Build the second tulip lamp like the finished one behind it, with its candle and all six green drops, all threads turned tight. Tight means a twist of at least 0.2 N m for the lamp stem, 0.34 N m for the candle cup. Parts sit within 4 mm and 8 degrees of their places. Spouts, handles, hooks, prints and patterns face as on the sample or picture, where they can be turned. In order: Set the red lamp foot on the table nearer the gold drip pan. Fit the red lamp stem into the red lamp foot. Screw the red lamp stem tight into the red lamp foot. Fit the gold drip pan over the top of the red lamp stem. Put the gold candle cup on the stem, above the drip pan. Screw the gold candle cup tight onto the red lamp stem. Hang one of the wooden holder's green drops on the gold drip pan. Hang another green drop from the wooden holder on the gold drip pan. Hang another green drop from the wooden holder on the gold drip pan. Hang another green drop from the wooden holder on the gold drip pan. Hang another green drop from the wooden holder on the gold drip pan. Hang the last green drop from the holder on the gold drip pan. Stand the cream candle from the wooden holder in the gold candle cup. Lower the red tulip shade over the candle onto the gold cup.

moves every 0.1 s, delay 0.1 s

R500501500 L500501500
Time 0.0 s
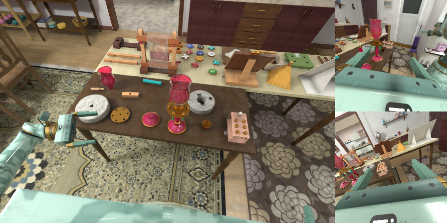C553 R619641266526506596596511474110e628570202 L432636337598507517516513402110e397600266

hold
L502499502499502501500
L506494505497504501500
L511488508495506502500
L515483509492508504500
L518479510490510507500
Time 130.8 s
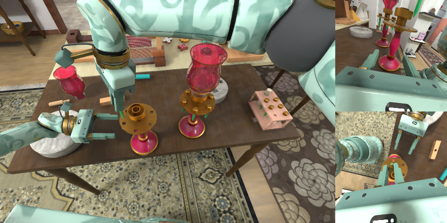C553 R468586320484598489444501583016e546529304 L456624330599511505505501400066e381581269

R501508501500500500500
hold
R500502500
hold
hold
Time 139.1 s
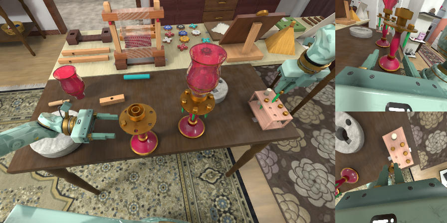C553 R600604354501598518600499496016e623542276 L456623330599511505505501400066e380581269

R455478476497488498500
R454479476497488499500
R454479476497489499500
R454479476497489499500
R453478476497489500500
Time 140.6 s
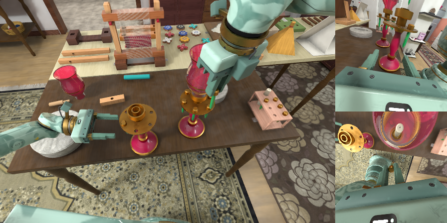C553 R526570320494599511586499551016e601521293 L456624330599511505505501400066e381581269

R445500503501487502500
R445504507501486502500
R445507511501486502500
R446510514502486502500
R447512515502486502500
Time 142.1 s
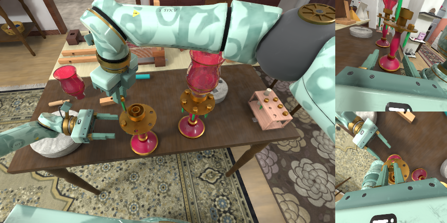C553 R467590332484598509548500588016e545533304 L456624330599511505505501400066e381581269

hold
R500506501
R500512502
R499518501
R500523501
R500527500
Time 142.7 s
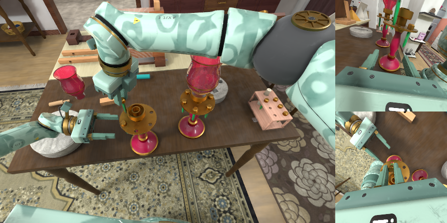C553 R467594333484598509548500588016e544536304 L456624330599511505505501400066e381581269

R500528499
R500523499
R500516499
R500508499
R501503500
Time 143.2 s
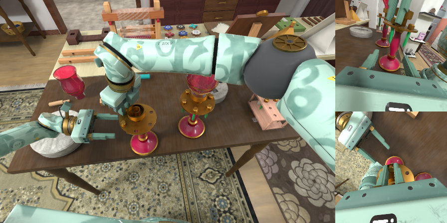C553 R467606333484598509548500588016e543543304 L456624330599511505505501400066e381581269

hold
hold
R501503500500500500511
hold
hold
hold
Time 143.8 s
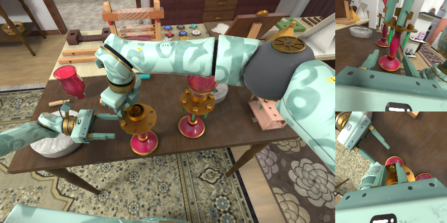C553 R467606333483598509548500588027e543543304 L456624330599511505505501400066e381581269

R501495501
R501481501
R504467498500501500500e508480502
R511458493500504501500
R523459488500508501500
R536467483500511501500
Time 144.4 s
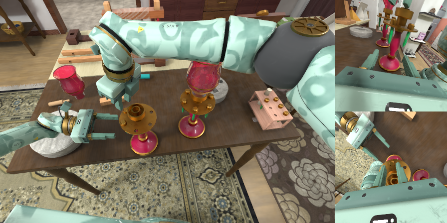C553 R469593331483598509551500586027e547536305 L456623330599511505505501400066e380580269

R544474479501513501500
R546476478501515502500
R546477479500515502500
R547478480500514502500
R549481482500514501500
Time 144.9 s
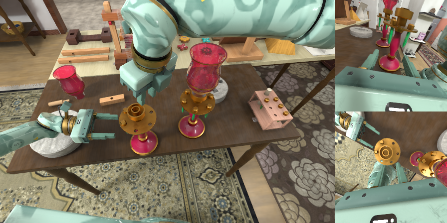C553 R490578322482597516569501572027e572526304 L456623330599511505505501400066e380580269

R552485486500514501500
R555492492499513501500
R556498499499512500500
R556505505499511499500
R555511511500510499500
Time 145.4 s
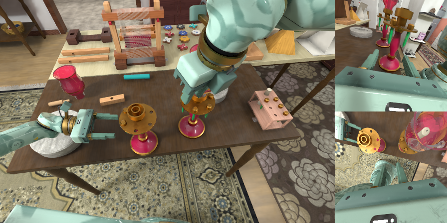C553 R518571316484597520584503553027e598523295 L456623330599511505505501400066e380580269

R553516515500508499500
R550520519500506498500
R548522522500505498500
R546525523500505498500
R545526525500505498500
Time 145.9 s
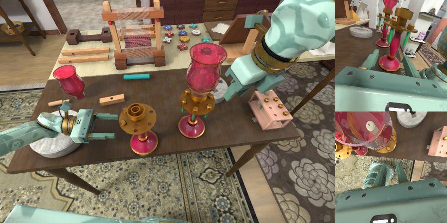C553 R545579325488597522591501541027e617528282 L456623330599511505505501400066e380580269

R544526525501506498500
R543526526501507498500
R543526526501507498500
R542526527502508499500
R542527528503509500500
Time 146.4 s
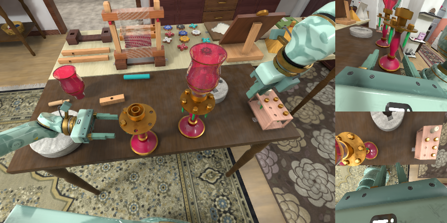C553 R569592339494597523595499531027e624536275 L456623330599511505505501400066e380580269

R541528528503510500500
R540528529503511500500
R539528530504512500500
R538528531504513500500
R536530530504513501500
